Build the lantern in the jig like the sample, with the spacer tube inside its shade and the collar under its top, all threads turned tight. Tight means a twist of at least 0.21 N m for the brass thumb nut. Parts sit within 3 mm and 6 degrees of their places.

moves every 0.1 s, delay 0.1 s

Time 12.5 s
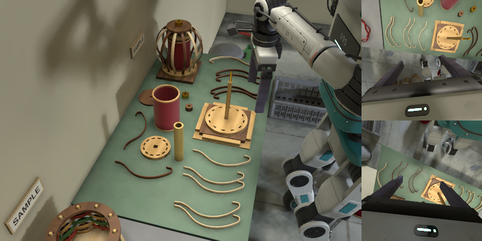C543 R579680539500600500500500400128e619590599 L551664452500600500500500600128e586609387

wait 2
L498501501501501501500
L494502503501503503500
L490502505502505505500
L486503508503506507500e501500499
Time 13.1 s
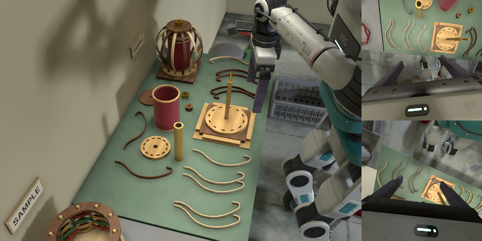C543 R579680539500600500500500400128e619590599 L548665454495600503506497600128e586609386

L482503510504508508500e502499498
L479502511504511511500e501500498
L476502513504513513500e501502497
L473501516504515515500e501502497
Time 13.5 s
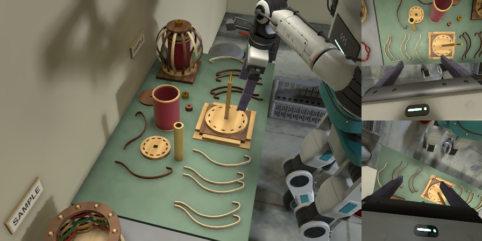C543 R579680539500600500499500400128e619590599 L540666459481598510521494598128e586609386

L470498518504517517500e501502497
L470494521504519520500e502502496
L470490524503522522500e502503495
L471486527502525524500e502502496
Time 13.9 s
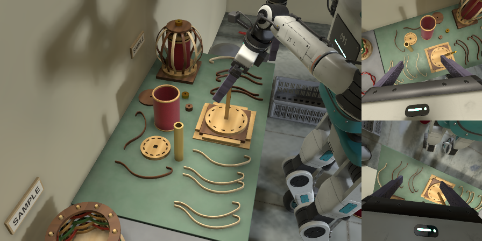C543 R579680539500600500500500400128e619590598 L527664468459588524550500587128e586610384

L474483529501527527500e502503495
L478478532500528529500e502504494
L484474535498530531500e502504495
L491472537497531533500e503503495
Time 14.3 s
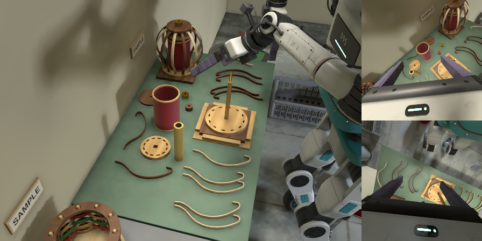C543 R579680539500600500499500400128e619590599 L517655482441566546576528558128e587612383

L498471536497531534500e503504494
L504471533497529535500e503505493
L508477529497528534500e503505493
L512483524497527533500e503505493
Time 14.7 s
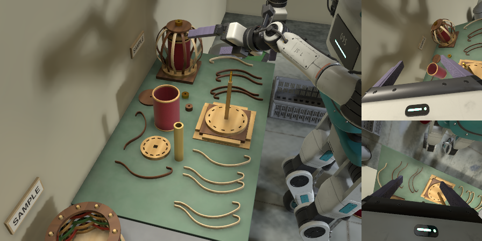C543 R579680539500600500500500400128e619590598 L519642498441534573565574517128e588613380

L517489519497526531500e503505493
L525492516496527530500e503504494
L532492515494529532500
L538490514492531534500
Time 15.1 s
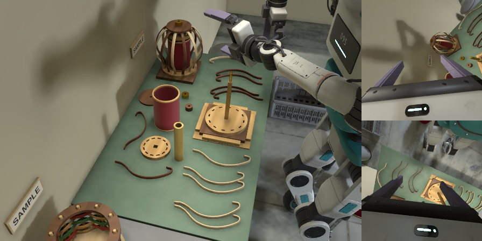C543 R579680539500600500499500400128e619590599 L529639504461518590530595494128e589614378

L542489512490532536500e502492503
L546492507489533538500e502492504
L546500499487533538500e502491504
L543510491485534537500e502489505
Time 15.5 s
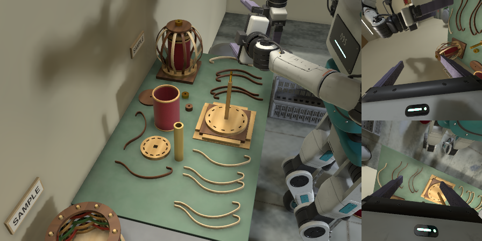C543 R578679539500600500500500400128e619590599 L550637506502525597458588478128e591610379

L540521482483535537500
L535531473482537538500
L530537467482540541500
L522538466484542541500
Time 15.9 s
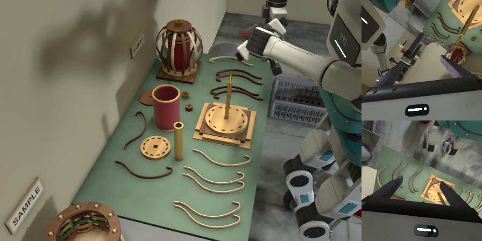C543 R579680539500600500500500400128e619590598 L564651494527559576409541500128e591606382

L514534467487541538500
L506529470490539533500
L501524472491538529500
L496520473491536526500e492503507
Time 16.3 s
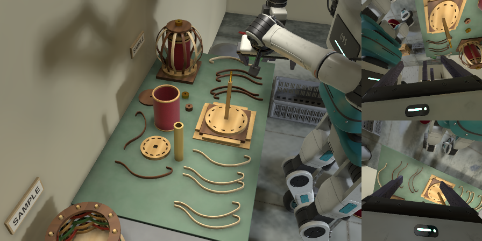C543 R579680539500600500500500400128e619590598 L566662482529580552411503546128e589606385

L492517474491534524500e493504506
L489514474491532521500e494503506
L487510476491530518500e495502506
L486506478491527516500e495501506
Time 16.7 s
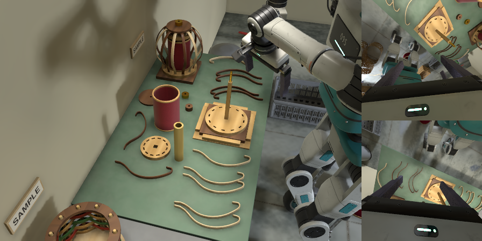C543 R579680539500600500500500400128e619590598 L562668471520594528446487583128e586608387

L486504480491524513500e495501505
L486503482491521511500e496501505
L487501484492519510500e497501504
L488500486493516508500e498501503
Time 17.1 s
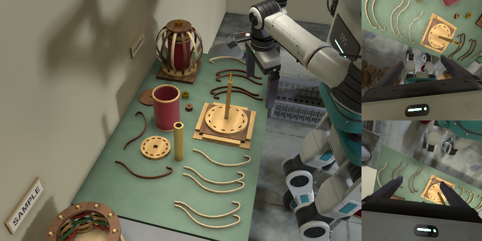C543 R579680539500600500500500400128e619590598 L555669463509599511479491597128e584609389

L490499488494514507500e498501502
L491499490495511505500e498501502
L493498492496508504500e498501502
L495499495497506503500
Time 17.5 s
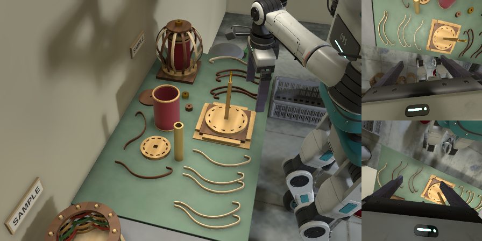C543 R578680539500600500500500400128e619590598 L551668458501600502497498600128e583609390

L497500497
L499500499499501500500
hold
hold
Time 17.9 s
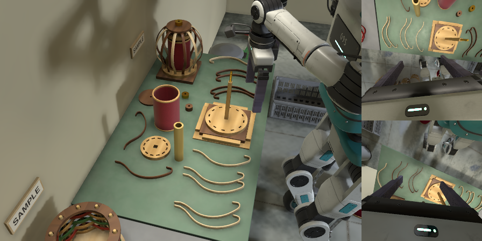C543 R579680539500600500500500400128e619590599 L551668457500600500501500600128e583609390

hold
R500499501
R499499503500502501500
R498498506500503501500
R498496509499504501500e509501505
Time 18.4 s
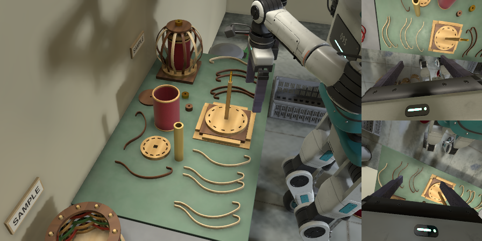C543 R578679540499600500497500400128e620590600 L551668457500600500500500600128e583609390

R497495511499505502500e513501506
R497495513499506502500e515502507
R497494515499507502500e516504509
R497493516498508503500e519506511
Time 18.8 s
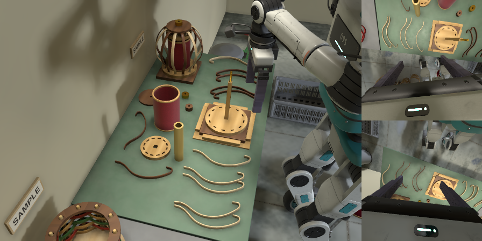C543 R577677546496600498488497401128e627592603 L551668457500600500500500600128e583609390

R498493518498509503500e521507511
R499494518497510502500e521509512
R499494517496510502500e522512513
R500495517495510502500e523514513
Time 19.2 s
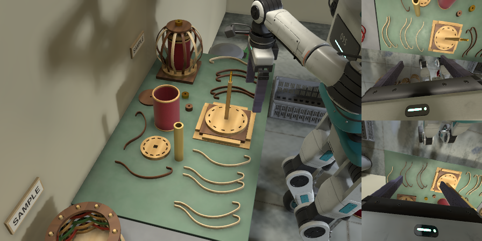C543 R576674554491599492472490404128e636596609 L551668457501600500500500600128e583609390

R502496516495509502500e522517514
R502497514494509502500e521520514
R503499512493509501500e519523514 L500500500
R503500509492508501500e517526513
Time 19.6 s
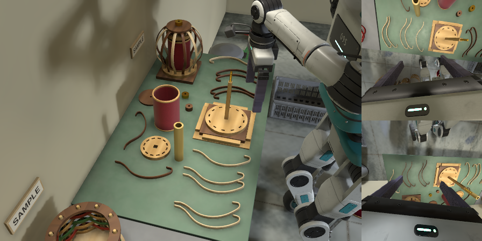C543 R577673560487598485461481410128e646606615 L551668457500600500500500600128e583609390

R503502505492506501500
R503503501491505500500
R503504497491503499500e504530511
R502504494491502499500e499532510
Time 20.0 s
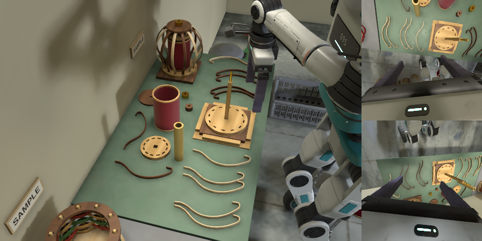C543 R578674560485595472455468417128e650619621 L551668457500600500500500600128e583609390

R501505490491500499500e495533509
R501505486492498499500e492532508
R501504483493497499500e486531506
R502504481494495499500e482529505
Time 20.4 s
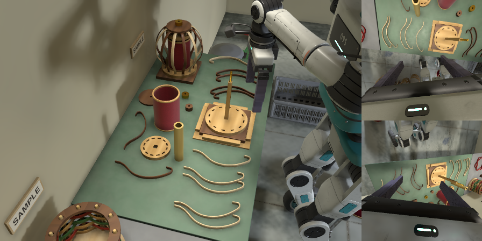C543 R579676555487591459456458421128e647633624 L551668457500600500500500600128e583609390

R501503479495493499500e478524502
R501503478496492499500e475520500
R502502478498492498500e472516499 Le500501500
R503502479500491499500e470511497
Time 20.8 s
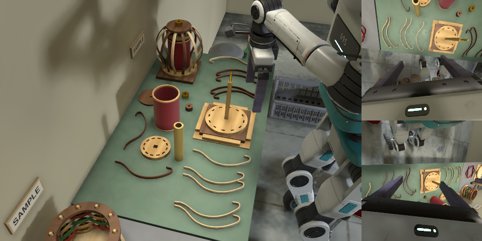C543 R579677545494588453464454419128e637642624 L551668457500600500500500600128e583609390

R503501478502490500500e467506496
R503501481503490499500e468501494 Le500499501
R503501484504490500500e470496493
R503501487506491500500e472492492 Le501499500
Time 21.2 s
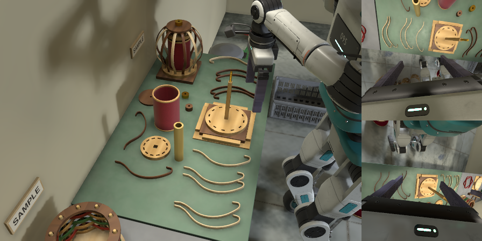C543 R581678536502591458478459411128e623643622 L551668457500600500500500600128e583609390

R503502489507492501500e474488491 Le501499500
R502502492508492501500e476486490
R502501495509493501500e478484490
R501501498509494502500e482481489
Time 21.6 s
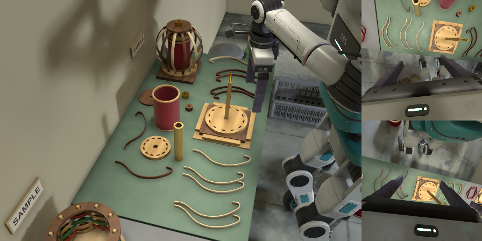C543 R582678533505595469488470405128e611637618 L551668457500600500500500600128e583608390

R501501500509494502500e485482490
R501501501510495502500e486482491
R500501503509497502500e489482490
R499500504509497502500e491482491
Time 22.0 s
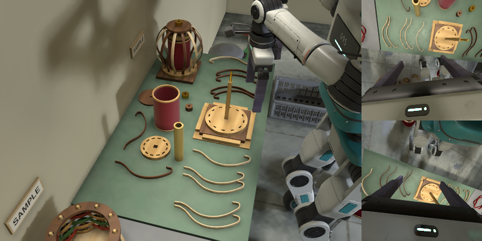C543 R582679534504599484495484401128e605629613 L551668457500600500500500600128e583609390

R498499505508497502500e493484492
R498499505507498502500e495486493
R499500505506499502500e497487494
R499499504505499501500e497488494
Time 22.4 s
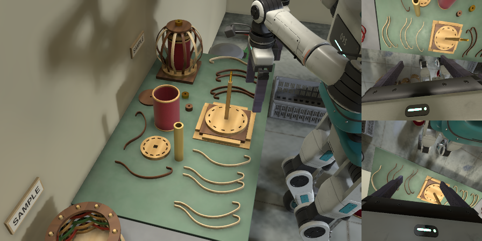C543 R581679536501600495499495400128e603622610 L551668457500600500500500600128e583609390

R499499503504500501500e498491495
R499500502503500501500e499494497
hold
R500500501
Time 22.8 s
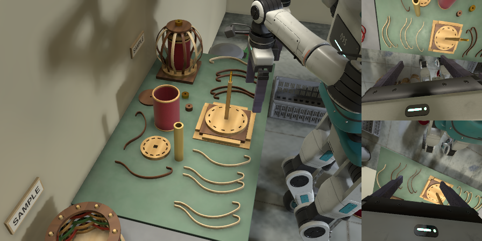C543 R581678537500600500499500400128e602619609 L551668457500600500500500600128e583609390

hold
hold
hold
B504500497
B515500487
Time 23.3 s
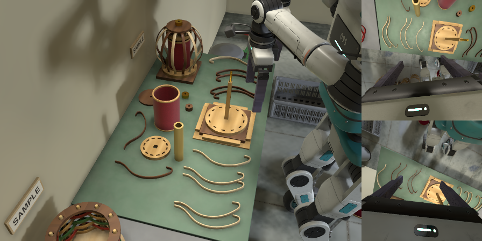C543 R581678537500600500499500400128e602620609 L550668458500600500501500600128e583609390

B531499475
B542499466
R497501501 B545499464
L500500501 B538499469
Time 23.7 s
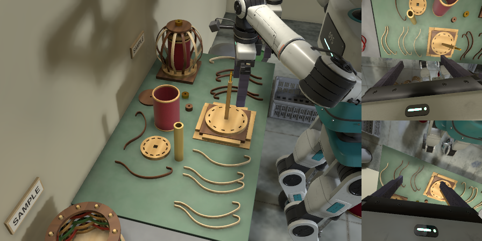C543 R571678544500600500491500400128e598620614 L534668466500600500508500600128e558609398

B523499481
L502499499500500501500
hold
hold
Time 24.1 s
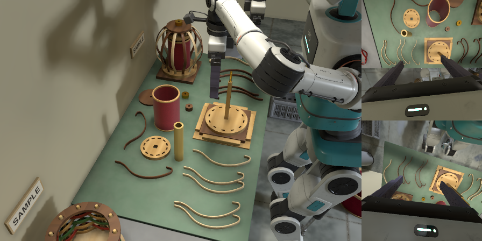C543 R565678548500600499487499401128e596620616 L525668473500600500513500599128e549609402

hold
hold
hold
hold
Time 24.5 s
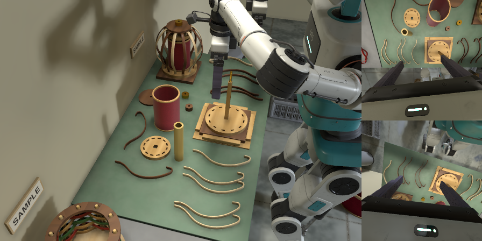C543 R566678548500600499487499401128e596620616 L525668472500600500513500599128e550609402

L489506496500500504489
L476513491501500508469
L465519487502500511500
L458523484502500514460
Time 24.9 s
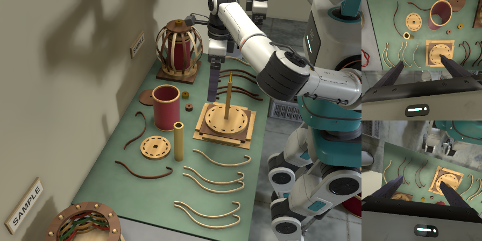C543 R566678548500600499487499401128e596620616 L518672470492600501513500599128e550612398

L455525483502500516460
L455524484502500516461e504513484
L460527486502500515500e503513486
L467530488502500514496
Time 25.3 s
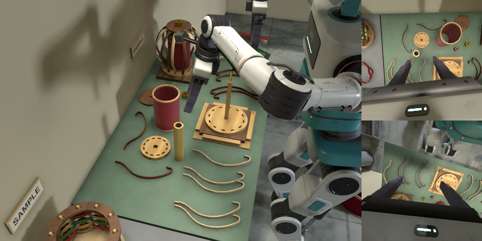C543 R566678548500600499487499401128e596620616 L497685462467594505513500599065e551618391

L480527493501500510500
L492520497500500505500
L498510500500500503500
hold
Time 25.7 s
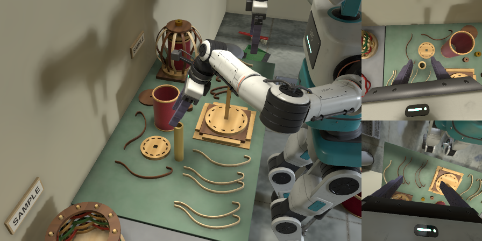C543 R566678548500600499487499401128e596620616 L492693460459591505513500599062e551623389

hold
hold
hold
L501509499
L501519499500500499496
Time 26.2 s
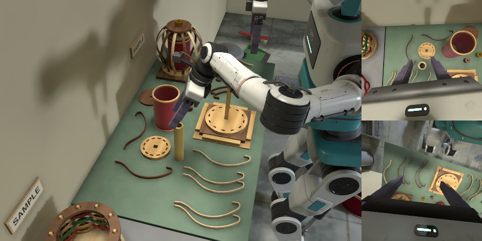C543 R566678548500600499487499401128e596620616 L491694460458590505513500599062e550623389

L501523499
L500522499500500500489
L500522500
L500521500500500500497
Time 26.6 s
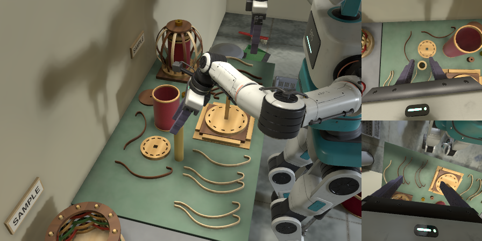C543 R566678548500600499487499401128e596620616 L492704460458591505513500599051e549628389

L500517500
L500513500
L500508500
L500503500
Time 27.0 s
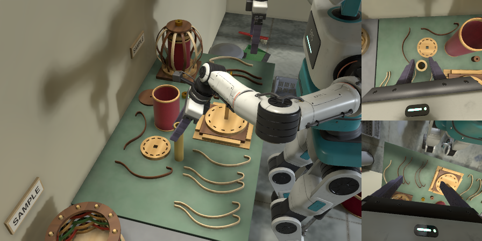C543 R566678548500600500487500401128e596620616 L492711460459591505513500599048e548631389

L500501500
L500501500501500500460
L500500500500500500460
L500500500500500500460
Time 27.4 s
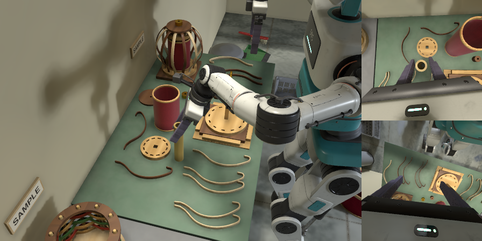C543 R566678548500600500487500401128e596620616 L492711460458591506513500599037e548631389

L500500500500500500462
hold
hold
L500497500
L500486500e503490498
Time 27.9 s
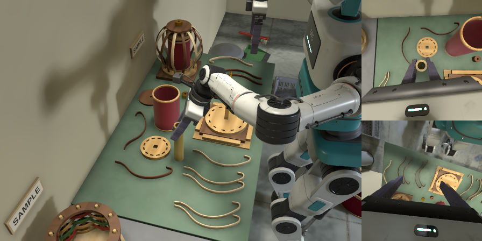C543 R566678548500600499487499401128e596620616 L492711460458591506513500599030e548631389

L500471500
L500457500
L501448501
L505446505
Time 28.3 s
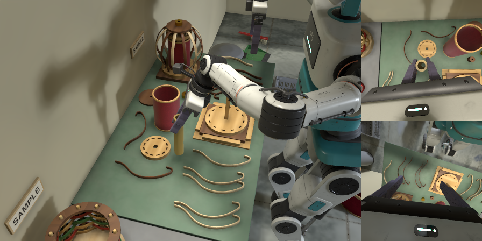C543 R566678548500600499487500401128e596620616 L492693460458591506513500599030e551623388

L512449511
L520455520e502476512
L527461527e501474517
L530465530e500475520
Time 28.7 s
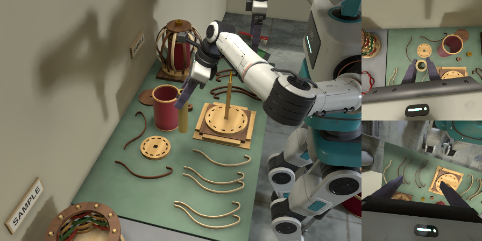C543 R566678548500600500487500401128e596620616 L499675466458591506513500599030e552613393

L531467530e501476521
L531467530
L532466530
L531466531
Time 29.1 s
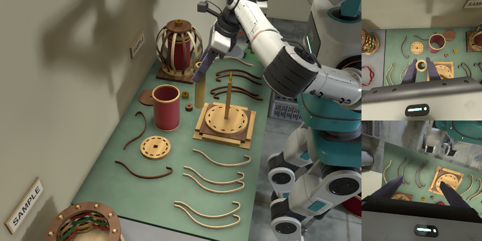C543 R566678548500600500487500401128e596620616 L514658481458591505513500599030e553602403

L531467531
L531467530
L531468530
L531477530e511479529
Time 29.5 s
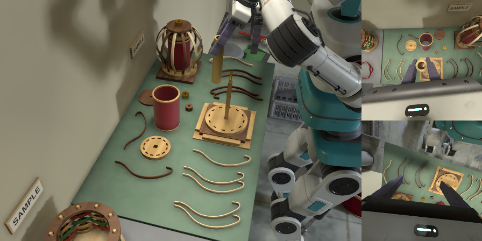C543 R566678548500600500487500401128e596620616 L526645493458591505513500599030e556592416

L528488527
L517502517
L505512506
L500511500
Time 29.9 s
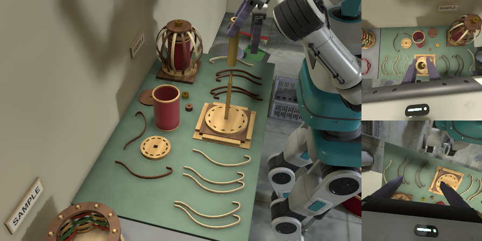C543 R566678548500600500487500401128e596620616 L536643502458591505513500599030e558588424

hold
hold
L500500500
hold
hold
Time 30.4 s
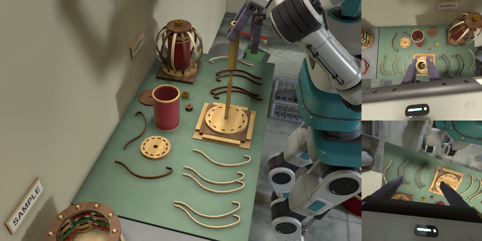C543 R566678548500600500487500401128e596620616 L536644502458591506513500599030e558589423

hold
L501506499
L501513499
L500516499
L500517500
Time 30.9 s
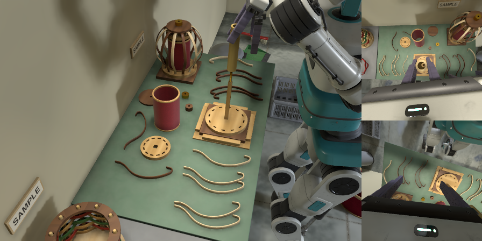C543 R566678548500600499487499401128e596620616 L537648502458591506513500599030e556590423

L500518500
L501519500
L500519500
L500520500e497503501
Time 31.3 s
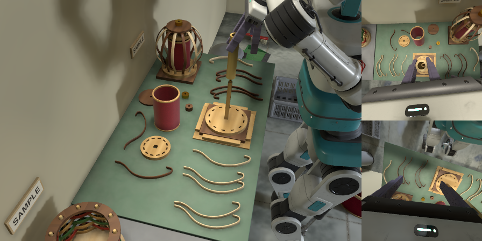C543 R566678548500600499487499401128e596620616 L537656502458591506513500599030e554593423

L500524500
L500530500
L500538500
L500543500
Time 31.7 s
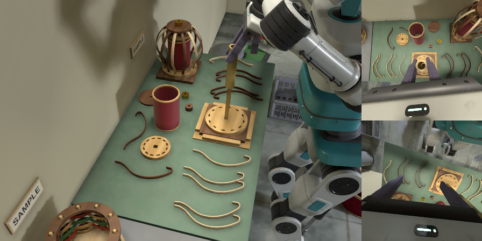C543 R566678548500600500487500401128e596620616 L536668502458591506513500599030e551596425

L501545500
L501544500e490515511
L500543500e491514512
L500540500
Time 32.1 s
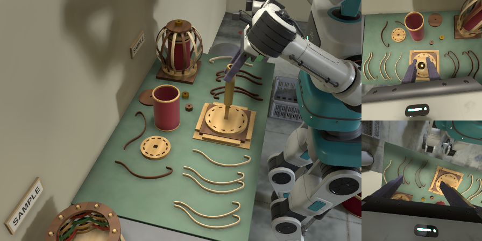C543 R566678548500600500487500401128e596620616 L536688502458591505513500599030e546603430

L500530500
L500519500
L501514500
L501511500
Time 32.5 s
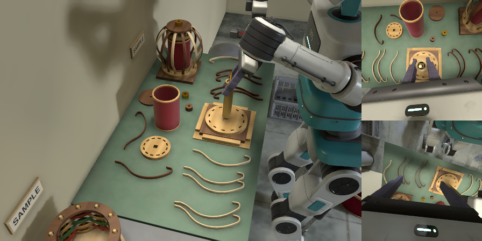C543 R566678548500600500487500401128e596620616 L536700502458591506513500599030e544608433

L500506500
hold
hold
L500501500500500500519
